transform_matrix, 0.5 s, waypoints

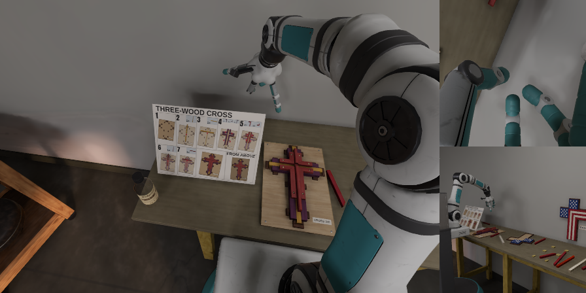R 653 166 242, 42 12 -90, 81 -48 32, 23, tips 0 -20 147, 111 -36 131, 12 16 147, -11 16 146, -113 -36 129. Base. Camera 15 199 705, 60 9 -80, 15 -99 0
matrix: 0.395 0.815 0.425 0.653 0.866 -0.484 0.124 0.166 0.307 0.319 -0.897 0.242; gripper: 0.023; thumb: 0.000 -0.020 0.147; index: 0.111 -0.036 0.131; middle: 0.012 0.016 0.147; ring: -0.011 0.016 0.146; little: -0.113 -0.036 0.129
base: 0.000 0.000 0.000

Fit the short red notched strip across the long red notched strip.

matrix: 0.147 0.987 0.060 0.673 0.989 -0.149 0.024 0.261 0.033 0.056 -0.998 0.201; index: 0.113 -0.037 0.129
